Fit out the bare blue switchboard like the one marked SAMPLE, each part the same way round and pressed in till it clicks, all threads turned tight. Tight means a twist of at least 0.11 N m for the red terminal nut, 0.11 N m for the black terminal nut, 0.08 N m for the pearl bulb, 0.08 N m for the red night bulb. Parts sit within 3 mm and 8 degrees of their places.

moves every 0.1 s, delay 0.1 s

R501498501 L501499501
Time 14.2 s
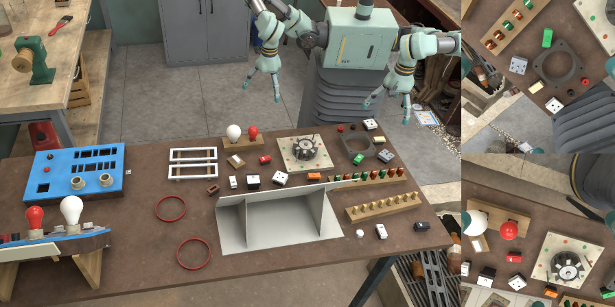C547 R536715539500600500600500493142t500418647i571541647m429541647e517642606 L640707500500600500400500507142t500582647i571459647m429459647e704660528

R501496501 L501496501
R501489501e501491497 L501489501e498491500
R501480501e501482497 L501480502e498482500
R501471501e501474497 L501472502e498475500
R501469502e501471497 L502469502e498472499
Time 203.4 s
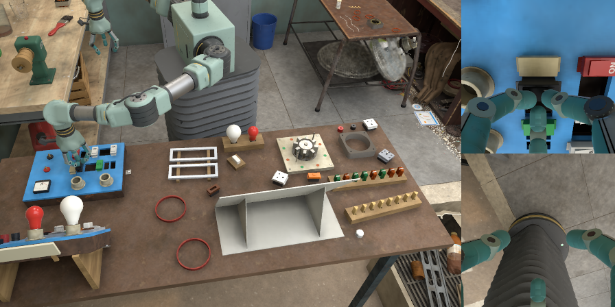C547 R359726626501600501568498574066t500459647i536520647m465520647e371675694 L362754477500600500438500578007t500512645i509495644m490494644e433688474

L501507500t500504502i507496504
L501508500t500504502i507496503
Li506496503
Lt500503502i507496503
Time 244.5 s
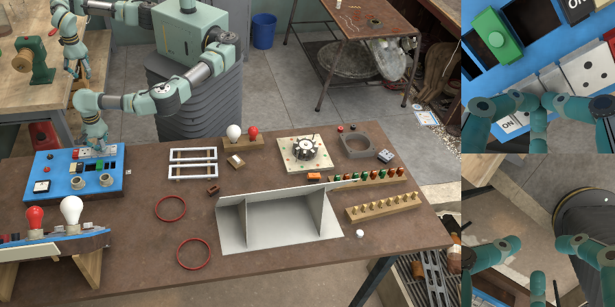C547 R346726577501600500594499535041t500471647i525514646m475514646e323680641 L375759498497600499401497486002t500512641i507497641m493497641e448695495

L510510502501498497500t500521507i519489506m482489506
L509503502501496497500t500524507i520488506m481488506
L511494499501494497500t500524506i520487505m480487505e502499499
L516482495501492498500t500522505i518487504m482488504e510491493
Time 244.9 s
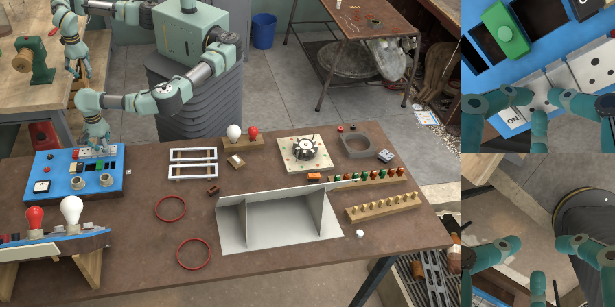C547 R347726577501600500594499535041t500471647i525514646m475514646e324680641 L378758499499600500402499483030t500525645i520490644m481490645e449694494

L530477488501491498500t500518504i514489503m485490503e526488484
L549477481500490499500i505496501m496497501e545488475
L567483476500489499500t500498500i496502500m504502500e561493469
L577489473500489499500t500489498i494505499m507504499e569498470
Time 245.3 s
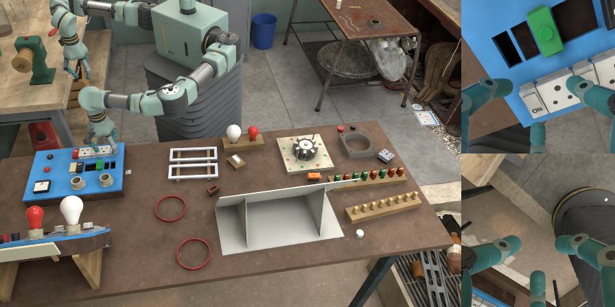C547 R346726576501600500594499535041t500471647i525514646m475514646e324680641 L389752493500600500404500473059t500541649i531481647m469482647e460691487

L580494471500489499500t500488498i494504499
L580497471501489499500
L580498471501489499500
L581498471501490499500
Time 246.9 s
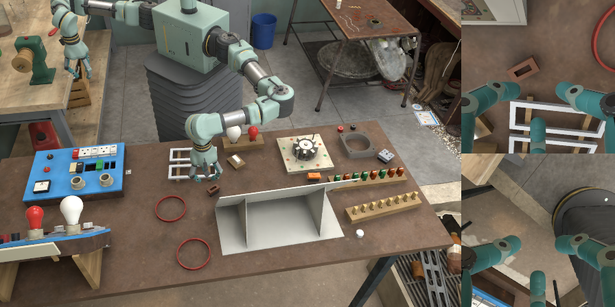C547 R347726576501600500594499535041t500471647i525514646m475514646e324680641 L483753457502600501424502435043t500530647i525485646m475485646e545691489

L515523496
L506515500
hold
hold
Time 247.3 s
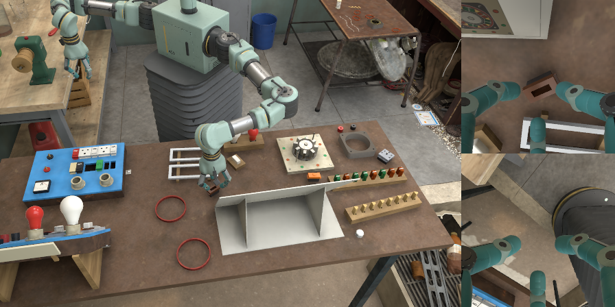C547 R347726576501600501594499535041t500471647i525514646m475514646e324680641 L487759456502600501424503435043t500530647i525485646m475485646e547693490

hold
L500499501
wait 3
L498499501
hold
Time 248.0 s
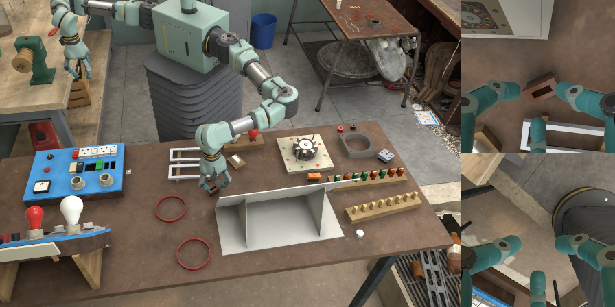C547 R347726576501600501594499535041t500471647i525514646m475514646e324680641 L487759456502600501424503434043t500530647i525485646m475485646e546693490

hold
hold
hold
L496504500499502502500
L492510500499504503500
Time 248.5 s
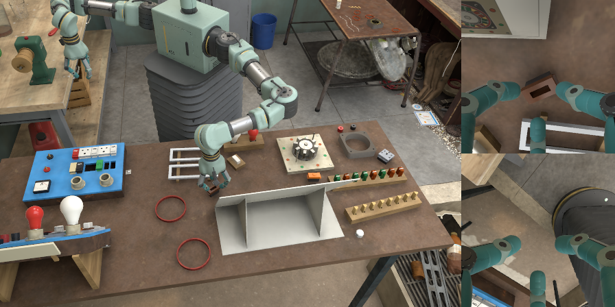C547 R347726576501600501594499535041t500471647i525514646m475514646e324680641 L486760456502600501424503435043t500530647i525485646m475485646e546693490

L492516500
L494518500
L498517501
L499513501
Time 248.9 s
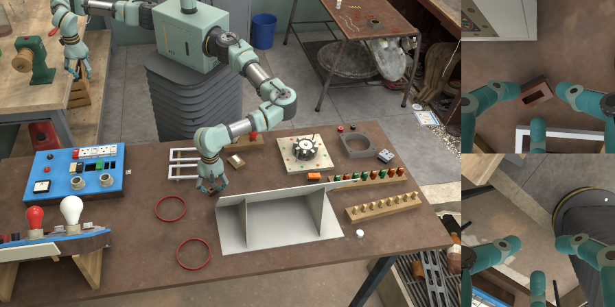C547 R347726576501600500594499535041t500471647i525514646m475514646e324680641 L484765455500600501422500437043t500530647i525485646m475485646e545695489

L500508501
L500504501499500500500
hold
hold
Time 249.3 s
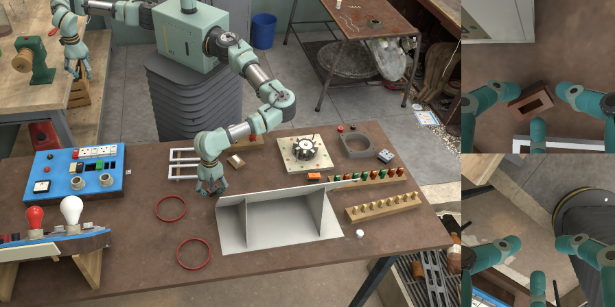C547 R347726576501600501594499535041t500471647i525514646m475514646e324680641 L484768455500600500422500437043t500530647i525485646m475485646e545696489

hold
Lt500495500i497502500m503502500
Lt500494500i496502500m504502500
Lt500494500i496502500m504502500
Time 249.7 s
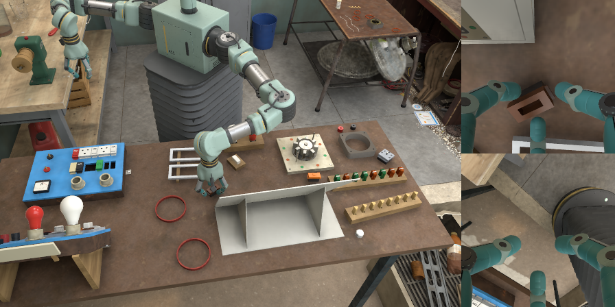C547 R347726576501600501594499535041t500471647i525514646m475514646e324680641 L484768455500600500422500437037t500526647i523486646m477486646e545696489

Lt500494500i496502500m504502500
Lt500494500i496503500m504503500
Lt500494500m504503500
Lt500494500i496503500m504503500
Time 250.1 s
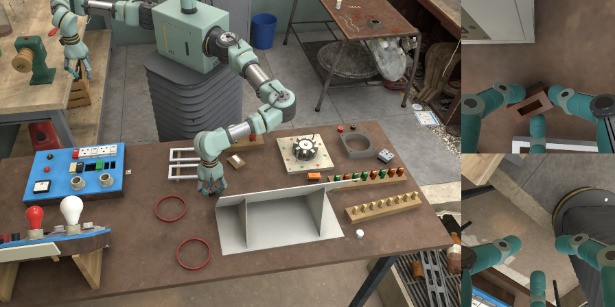C547 R347726576501600501594499535041t500471647i525514646m475514646e324680641 L484768455500600500422500437026t500519647i519489646m481489647e545696489

Lt500494500i496502500m504502500
Lt500498499i498501499m502501499
Lt500495497i493504496m508504496
Lt500491495i488507493m513507493
Lt500490495i486508493m514508493
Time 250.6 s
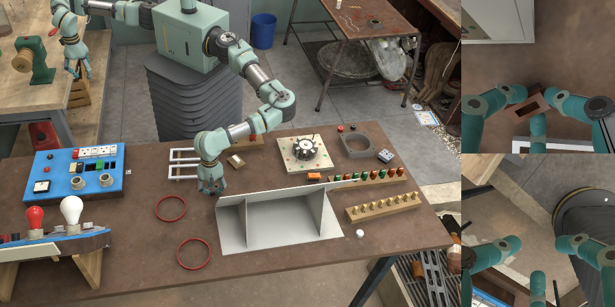C547 R347726576501600501594499535041t500471647i525514646m475514646e324680641 L484768455500600500422500437021t500515646i518490646m483490646e545696489

L500497501
L500489501500496500500i487506494m513507494
L500478501500492500500
L499461501500486500500
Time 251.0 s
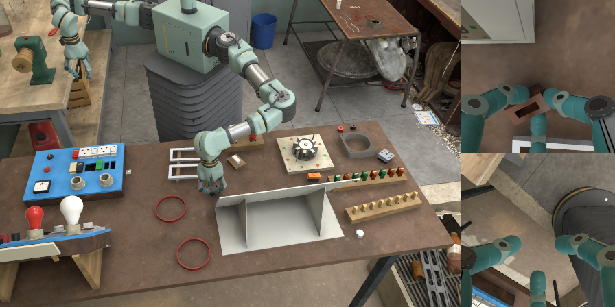C547 R347726576501600501594499535041t500471647i525514646m475514646e324680641 L484767455500600500423500436019t500515646i517491646m483491646e545696490

L494448503500483500500
L478446507500480500500
L460452511500479500500
L441466515500478500500
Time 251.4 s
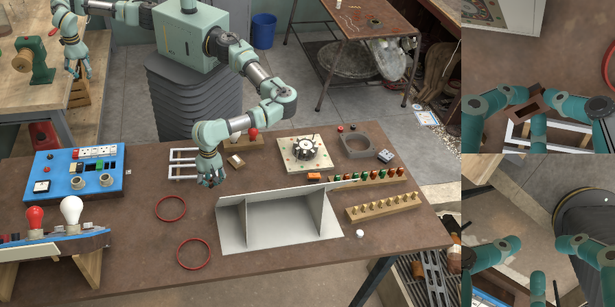C547 R347726576501600501594499535041t500471647i525514646m475514646e324680641 L481752456500600500436500423019t500515646i517491646m483491646e542691488

L428478518500478500500
L420488521500478500500
L417493522500479500500
L416495523500479500500m514506493
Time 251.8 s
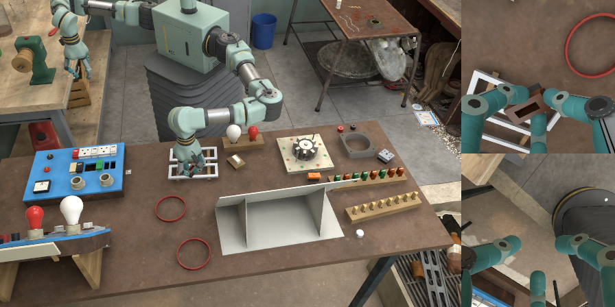C547 R347726576501600501594499535041t500471647i525514646m475514646e324680641 L459746461500600500456500410019t500515646i517491646m483491646e524690481

L416496523500479500500
L416496523500478500500
L416496522500478500500
L416496523500478500500
